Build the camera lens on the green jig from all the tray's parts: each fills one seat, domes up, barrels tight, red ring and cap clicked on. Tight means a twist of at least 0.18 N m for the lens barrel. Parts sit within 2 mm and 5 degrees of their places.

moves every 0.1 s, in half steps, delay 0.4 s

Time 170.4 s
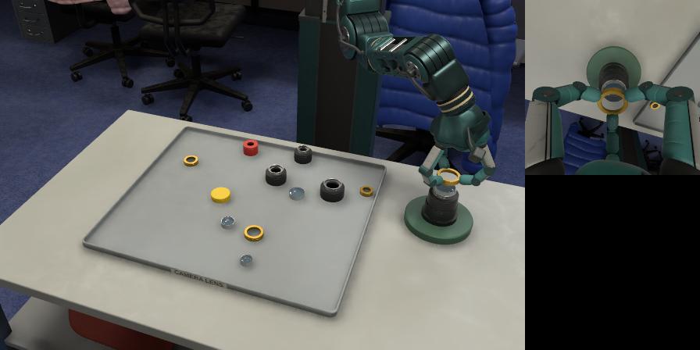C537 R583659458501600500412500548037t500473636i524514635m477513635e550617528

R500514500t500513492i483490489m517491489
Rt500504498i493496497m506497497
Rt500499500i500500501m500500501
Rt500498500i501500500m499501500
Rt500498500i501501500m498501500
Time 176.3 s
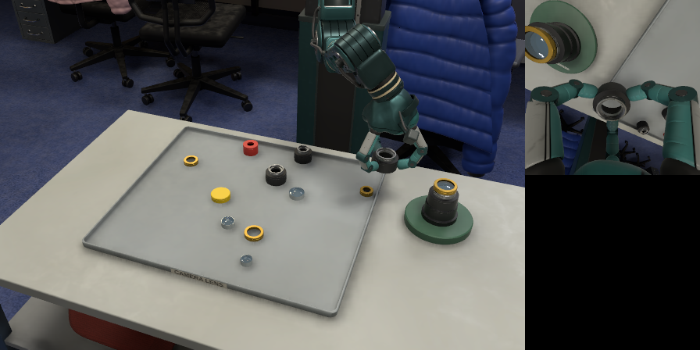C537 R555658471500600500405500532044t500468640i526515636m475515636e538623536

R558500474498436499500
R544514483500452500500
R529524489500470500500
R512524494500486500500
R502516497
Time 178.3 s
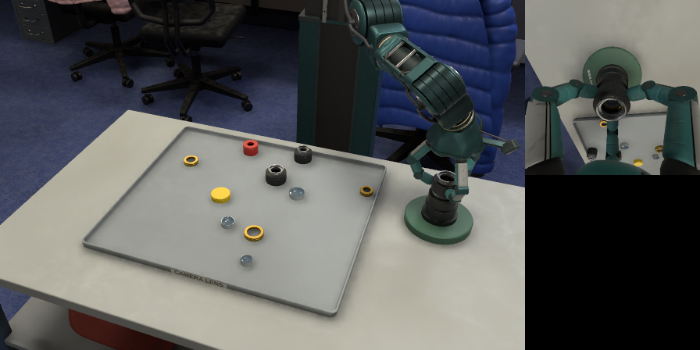C537 R582664458500600500417500445044t500468640i526515636m475514636e552602513

R502504504500612500500
R502504504500612500500t500508496i491495496m508495496
R502504504500612500500t500502499i497498499m503498499
R502504504500604500500t500499500i500500501m499500500
R502504504499568502500t500499500i501501500
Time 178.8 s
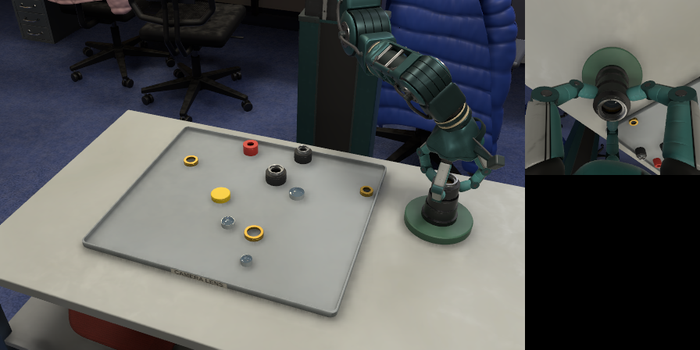C537 R583664458500600500400500501044t500468640i526515636m475515636e550614524

R503504502499528502500t500498500i501501500m498501500
Rt500498500i502501501m498501501
Rt500496504i504503507m495503506
Rt500496504i505503508
Rt500498503i503502505
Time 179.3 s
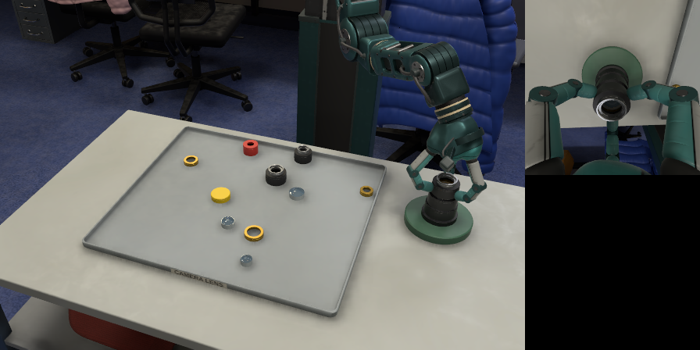C537 R583665459500600500444500583047t500466640i527516637m474515636e551621534

R500498500500492500500t500501500i500500501m499501502
R500494500500450500500i499499499
R500490497500406500500
R499492494500380500500
R498496496501374498500
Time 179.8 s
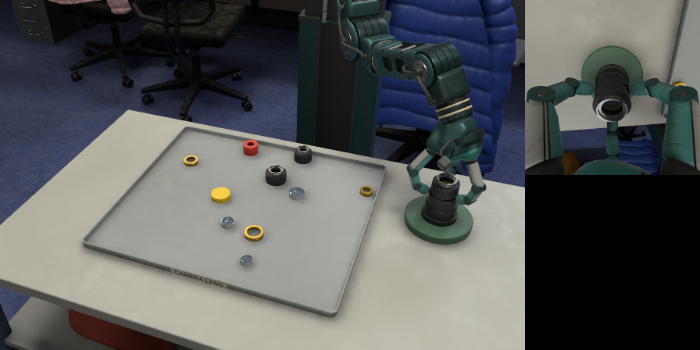C537 R583665459500600500446500584058t500462643i533519644m469518642e552621535

R500500497501374498500
R500500497501376498500t500502497i498499496m502499496
R498498499501376498500t500505494i496498494m504498494
R500496500501392498500i496498494m504498494
R502498501501474498500i496498497m504498497
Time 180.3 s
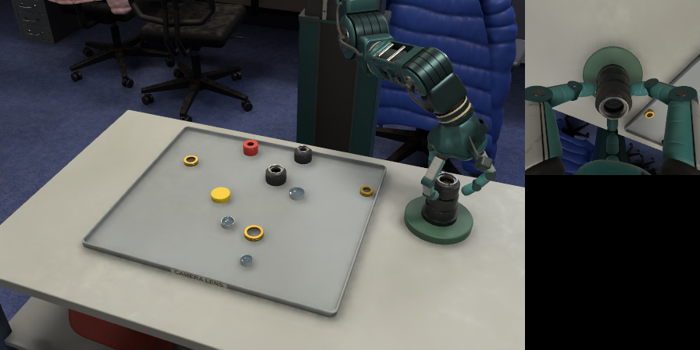C537 R583664459499600500402499521057t500463643i532518643m468518643e550615526

R500500500500564500500i500500499
R499502502500614500500t500501500m501500500
R502498504500624500500t500501502i497498499m502499499
R502498504500626500500t500504501i492495496m507496497
R503500502500624500500t500504500
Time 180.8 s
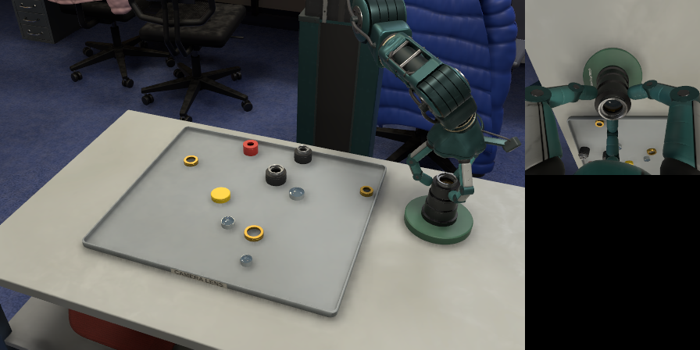C537 R583664458500600500419500441048t500468637i528516637m472516637e553601512

R503502502500624500500t500501499i498499499m501499500
R503502502498608499500t500499499i502501501m498501501
R503500502497526500500t500498500i503501503m497502503
R502502501499436502500t500498502i503502504m497502504
R498502499499386502500t500497504i502501504m497502504
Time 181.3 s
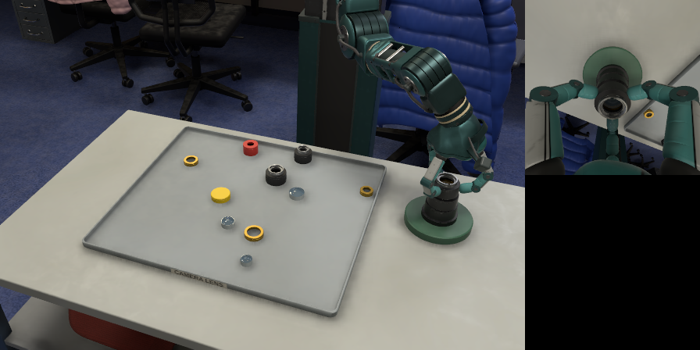C537 R583664459500600501409499542045t500469639i527516636m474515636e550617528

R498500496500376500500t500499502i501501503m498501503
R498500496500374500500t500499501
R497498498501374498500t500502499i497498496m502499496
R500498500501376498500t500505496i495497495m504498495
R500498500501392498500t500505495
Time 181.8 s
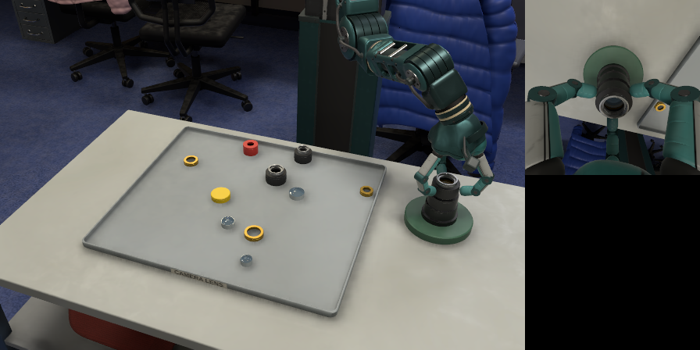C537 R583664459500600500410500543053t500466640i531518640m470517640e550618529

R500498500500474500500t500502496i497498498m503498498
R500500500500566500500t500498501
R499500502500614500500t500502502i493496498m508495497
R500498503500624500500t500507500i489494495m513493494
R502500504500626500500t500509497i487493493m513492493
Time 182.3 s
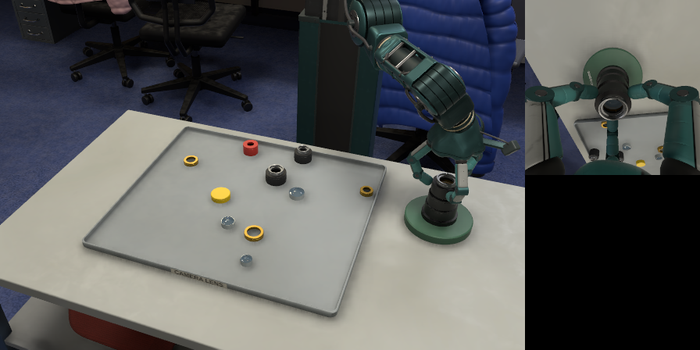C537 R583664458500600500420500440047t500469638i528516638m472516637e553601512

R503500502500626500500t500507495i491495495m509495495
R503500502500626500500t500501500i497498499m503498499
R503498502498610499500t500498501i501500500m499501500
R503498502496526499500t500498502i501501500m498501500
R502500501497436500500t500497504i502501500m498501501
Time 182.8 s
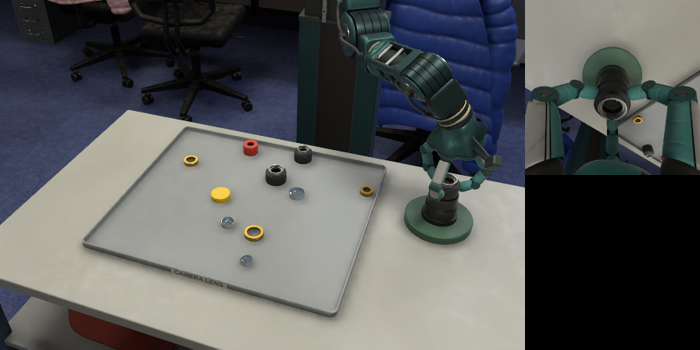C537 R583664458499600501402499520044t500469639i526515637m474515637e550615525

R500500500499388502500i501501501m497502502
R500500497500378500500t500497505i503501504m497502504
R501500496500374500500t500499502
R498498496500374497500t500502497i499499500m503498497
R500498497501376498500t500503493i497499499m502499499
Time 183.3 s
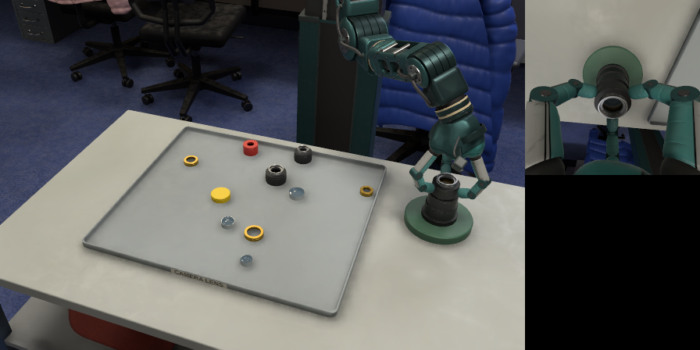C537 R583664459500600500420500561049t500466641i529517638m472516637e550619531

R498498499501394498500t500506493i493496497m506496498
R500498500500476500500t500503495i496498496m502499498
R500500500500566500500t500501498i501500500m499501500
R500500503500614500500t500500502i498499499m503498498
R500498503500624500500t500504501i492495497m509495496
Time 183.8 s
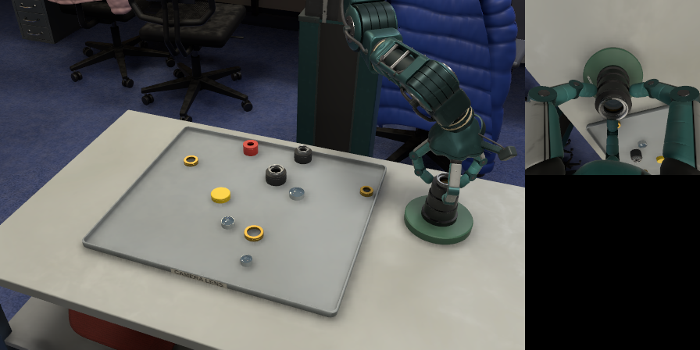C537 R583664458500600500410500456050t500467641i530517640m472516638e552605515

R500500503500626500500t500508499i486492494m514492494
R503500502500624500500t500506498i490494496m509495496
R503500502500624500500t500502499i498499499m502499499
R503500502497608500500t500498500i502501501m498501501
R502500501497526500500i502501502m497502502
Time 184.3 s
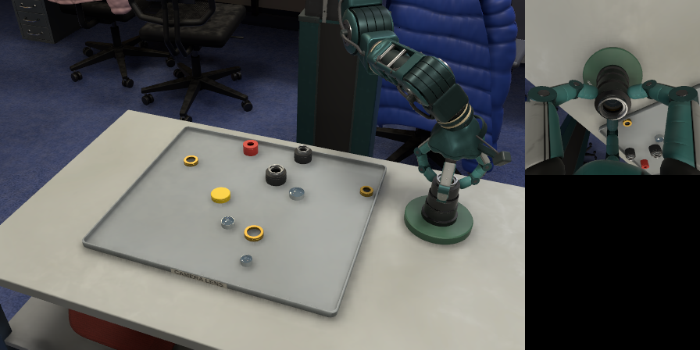C537 R583664459499600500400499499046t500468639i528516638m473515637e550612522

R502500501499436502500t500497503i502501504m497502504
R498502499499386502500t500498504i501501504
R498502496500376500500t500498503
R498500496501374498500
R500498497501374498500t500502497i499499496m501499496
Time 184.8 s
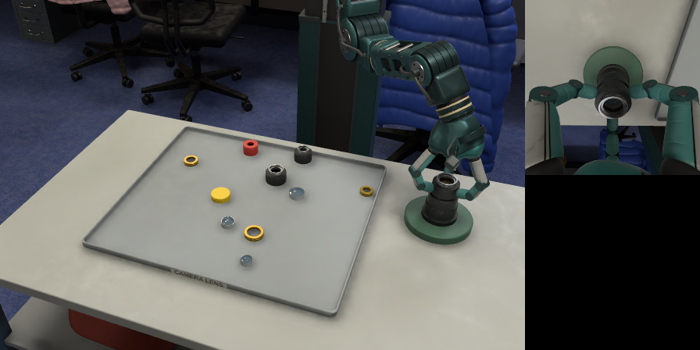C537 R583664459501600500433500574049t500467639i529517639m473516638e551620533

R500498500500376500500t500505494i497499494m503498495
R500498500500392500500i497499494
R500498500501474498500t500502497i497498497m502499498
R500498500501566498500t500499502i498499500
R499500502500614500500t500502502i493496499m508495497
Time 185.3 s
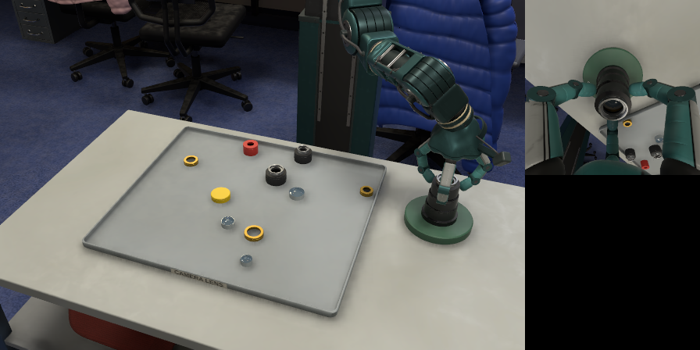C537 R583664458500600500403500477052t500466642i530517642m471517641e551609519

R500500503500624500500t500507499i488493495m513493494
R502500504500626500500t500509497i487493494m513492493
R503500502500626500500t500507496i491495496m509495496
R503500502499626502500t500502500i497498499m502499499
R503500502497616500500t500499501i501500501m499501500
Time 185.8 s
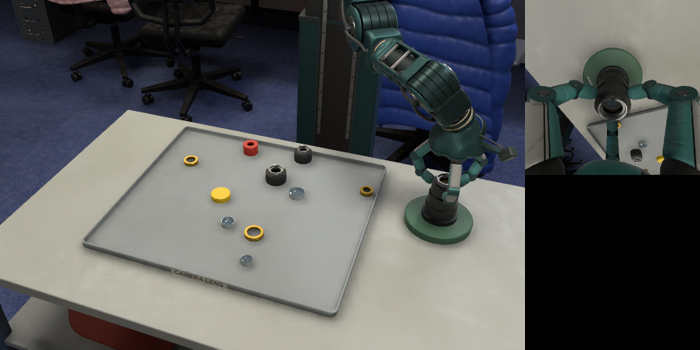C537 R583664458500600500403500477046t500468639i527516638m473516637e551609518

R503498502497576500500t500498502i501501503m498501500
Rt500497503i502501504m498501500
Rt500497504i501501504m497502502
Ri501501503
Rt500500501i501500502
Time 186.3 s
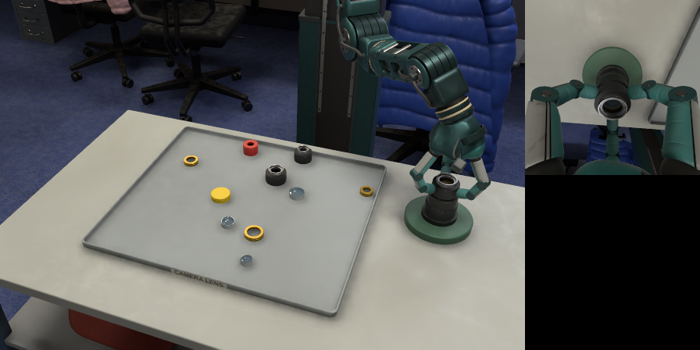C537 R583664458500600501435500576046t500468640i528516638m473515637e551620533

R500500500t500501499
R500500500500474500500t500500498i500500499m497502504
R499500502500426500500t500498499
R496500499500390500500i501500499m499501503
R498500496500378500500
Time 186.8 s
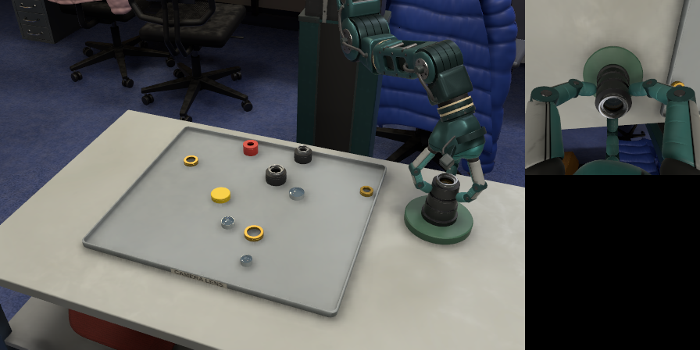C537 R583664459500600500445500584053t500465644i531518644m470517639e552621534

R498500496501376498500t500499500
R500498497501374498500
R500498497501376498500t500504495i497498494m504498494
R500498497501376498500t500505494
R500498500501430498500i497498495m504498495
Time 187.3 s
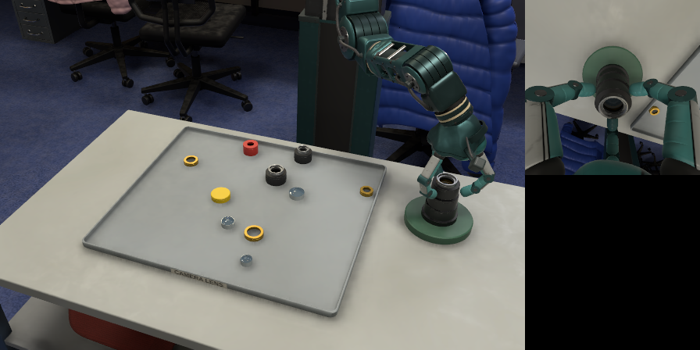C537 R583664459499600500405499532056t500464643i531518643m468519643e550617527

R502498501501524498500i497498498m503498498
R500502503500596500500t500500501i498499499m502499499
R500500503500622500500t500502503i493496497m507496497
R500498503500624500500t500507501i489494495m512493494
R503500502500626500500t500509498i487493493m513492493
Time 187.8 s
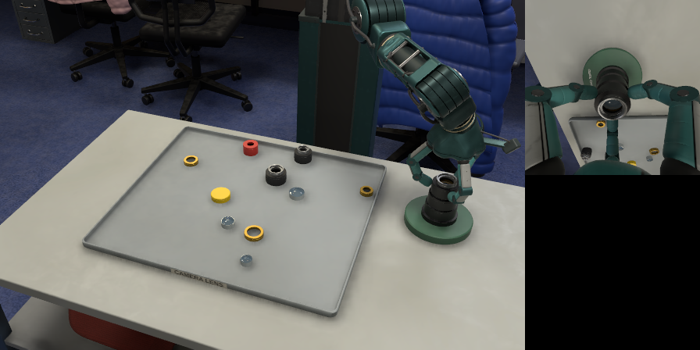C537 R583664458500600500421500438048t500468637i528516637m472516637e553600511

R503500502499626502500t500505498i494496497m506497497
R503500502497626500500t500499499i501500500m499501500
R503498502497572500500t500497500i502501500m498501500
R503498502497478500500t500498501i502501501m497501501
R500500500499406502500t500497503i502501502m497502502
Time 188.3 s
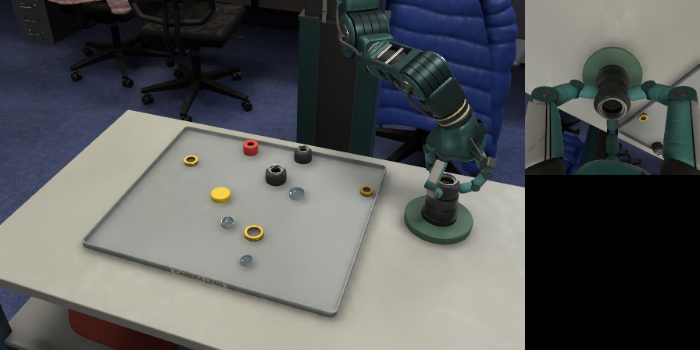C537 R583664458500600501405499531044t500469640i526515637m474515637e550616526

R498500496500378500500t500497505i502501503m497502504
R498500496500374500500i502501504
R500500497498376499500t500500501i502501504m498501504
R500500497501376498500t500506493i495497496m505497496
R500498497501376498500t500506492i495497495m505497495
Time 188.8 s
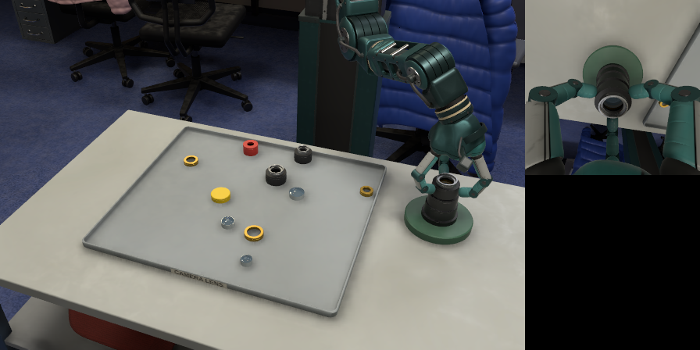C537 R583664459499600500415499553051t500466641i530517638m471517638e550619530

R500496500501430498500
R502498501500524500500t500500501i499500500m500500501
R500500500500596500500t500502502i494497499m506496499
R500500503500622500500t500506499i489494496m512493495
R500500503500626500500t500509496i488493494m514492493
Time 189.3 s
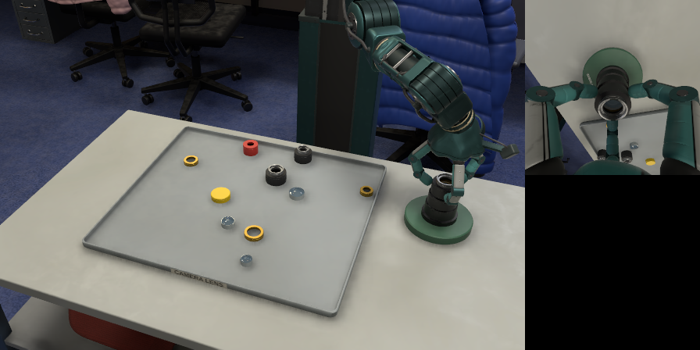C537 R583664458500600500416500446047t500468639i528516638m472516638e552602513

R502500504500624500500t500509495i487493491m513492490
R503498502500626500500t500505498i493496496m507496496
R502498504499624502500t500500501i500500501m499500501
R503496502497570500500t500499501i501501501m499501503
R503498502497478500500t500498503i502501501m498501504
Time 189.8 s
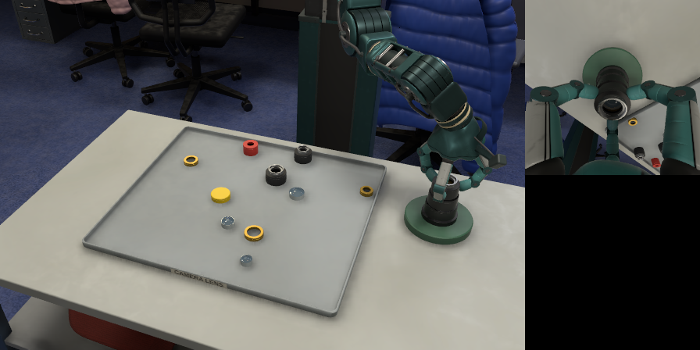C537 R583664458500600500401500510044t500469639i526515638m474515638e550614523

R499502502499406502500t500497504i501501499m498501504
R498502499500378500500t500498504i501501500m498501504
R499500494498374499500m500500501
R501498496498374499500
R500498497500376500500t500504493i499499500m501499494
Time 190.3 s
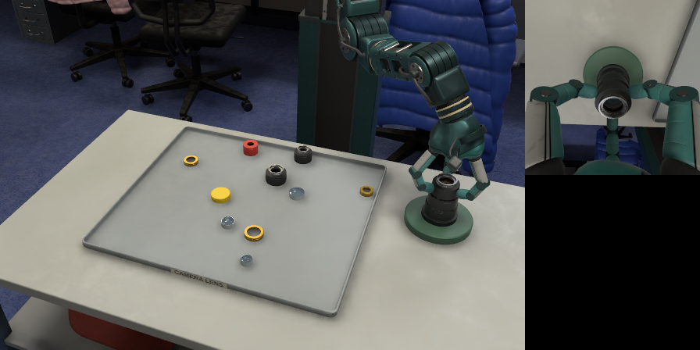C537 R583664459500600501428500569048t500467640i529517639m472516640e551620532

R498498499501376498500t500505492m501500494
R500498500501428498500t500503494m501499495
R500498500500524500500t500499500m499501500
R500500500502596501500t500500501i494496497m505497499
R500500503500622500500t500506500i488493495m510494497
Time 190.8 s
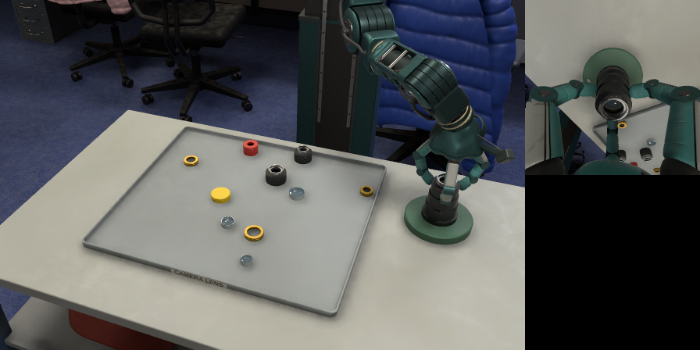C537 R583664458500600499406499466050t500467643i530517638m472516642e551608517

R500500503500624500500t500509497i486492493m514492494
R502500504500624500500
R503500502500626500500t500504498i494496497m506497497
R502500504497626500500t500499500i501500500m499500500
R503500502497572500500t500498502m499501502
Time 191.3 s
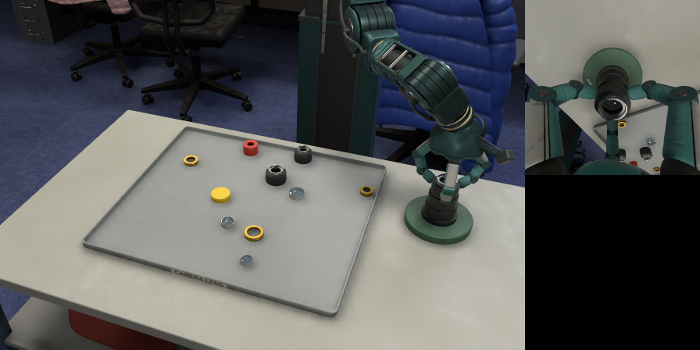C537 R583664458500600500403500477047t500468639i527516637m472516638e550611520

R503500502497476500500i501501500m498501503
R499500502499404502500t500498503i501501500m498501504
R498500499500378500500t500499503i501501501m498501504
R499500494500376500500m499500501
R501500496500376500500i501501502
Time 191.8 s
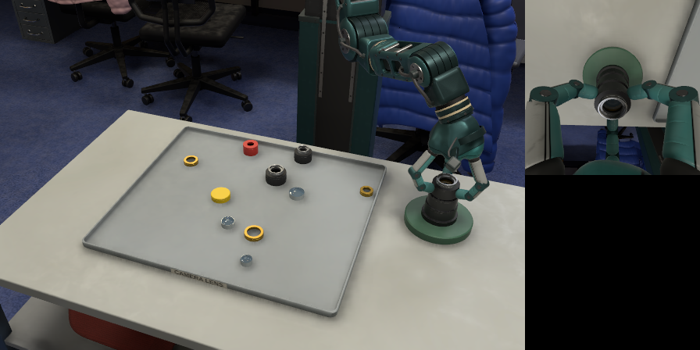C537 R583664458501600500435500576047t500468639i528516638m473516638e551620533

R500500497500374500500t500503495i499499500m502499494
R498498499501376498500t500504493m502499494
R500498500m502499495
R500498500501524498500t500499500i497498499m501500500
R499502502500596500500t500502501i492495497m507496499
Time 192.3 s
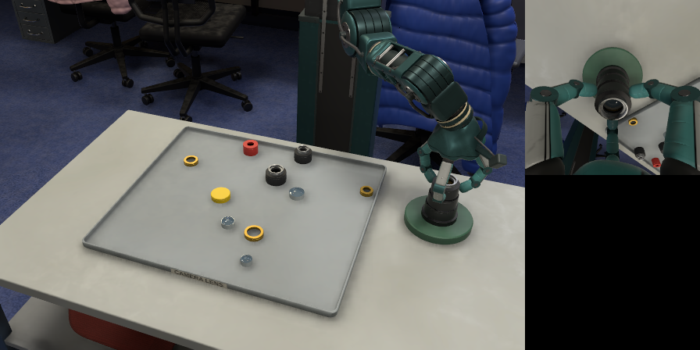C537 R583664458499600500401499488052t500466643i530517639m470517642e550611520

R500500503500622500500t500507498i487493494m512493496
R502500504500626500500t500510497i488493494m513493495
R503500502500626500500t500509496
R503498502497626500500t500504499i494497498m505497498
R503498502497626500500t500499500i500500501m499500500
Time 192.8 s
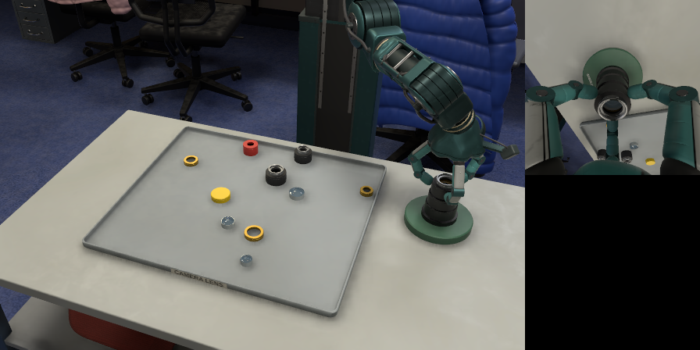C537 R583664458500600500406500465047t500468639i527516638m472516638e551607516

R503498502497598500500t500498502i501501500
R503500502498550499500i501501500m498501500
R504500501497516500500t500498503i501501499
R502500501499502502500t500497505i502501500m497502501
Ri503502502m496502502
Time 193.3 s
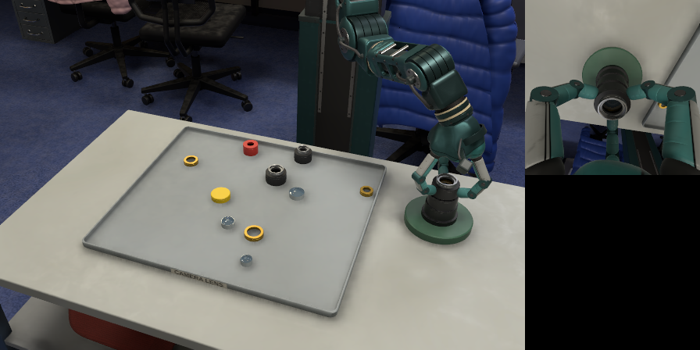C537 R583664458500600501428499570045t500468639i527515638m473515638e551620532

R500500500t500501500
R500500500500478500500t500501499
R497500500500432500500t500500498i502501503m498501503
R496500499500392500500t500498499i501500502
R497500498500378500500m500500502
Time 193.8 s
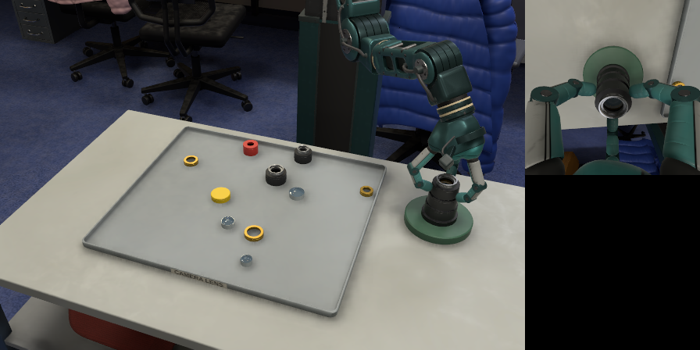C537 R583664459500600500445500584053t500464645i531518639m470517639e552621534

R498500496500376500500
R500500497501376498500t500499500i499499500
R500498497501374498500t500503496i495497494m505497494
R500498497501376498500t500505494
R501498498501420498500t500504495i496497495
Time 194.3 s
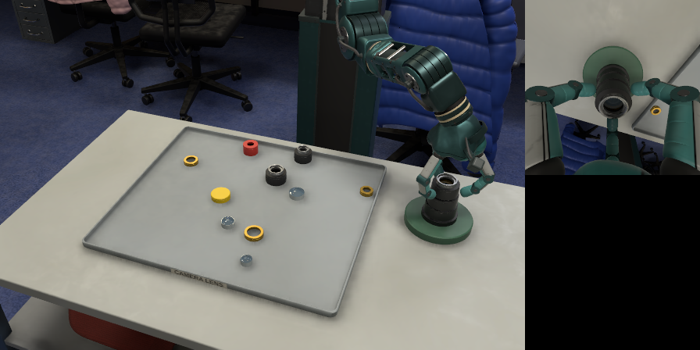C537 R583664459499600500406499534058t500464643i533519642m467519643e550617528

R502498501501514498500i497498498m502499498
R499500502500590500500t500500501i499499500
R499500504500622500500t500502503i494497497m507496497
R500498503500626500500t500506501i489494495m512493495
R503500502500626500500t500509499i487492493m513493494
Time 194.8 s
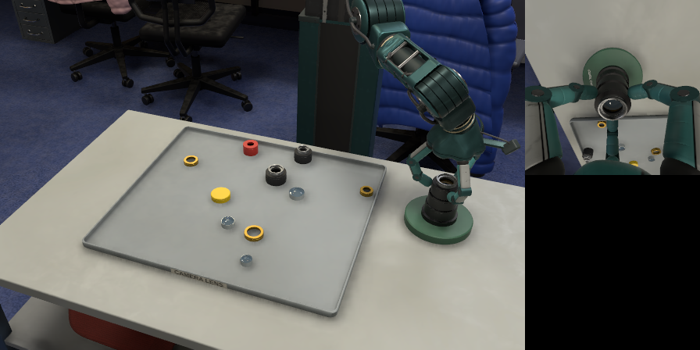C537 R583664458500600500421500438048t500468637i528516637m472516637e553600511

R503500502500626500500t500504499i493496497m506496497
R503500502499626502500t500500499i500500501m499500500
R504500501497582500500t500499499i502501500m498501500
R503500502497488500500t500498502i502501501m497502501
R500500500499412502500t500497504i502501502m497502502
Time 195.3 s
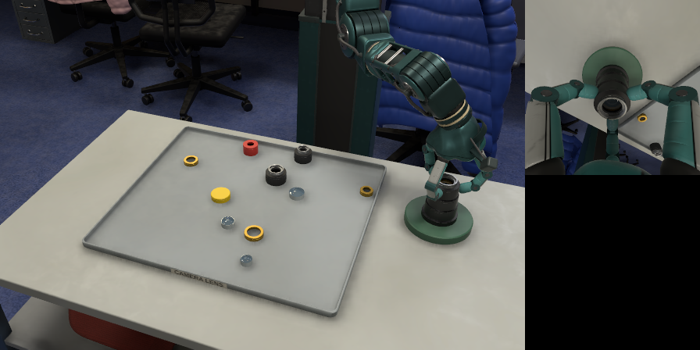C537 R583664459500600501404499529044t500469640i526515636m475515636e550616526

R498500496498380499500t500497504i502501504m497502504
R498500496498376499500
R500500497500376500500t500500499
R500498497500376500500t500505495i495497496m504498497
R500498497501374498500t500506493m504498496
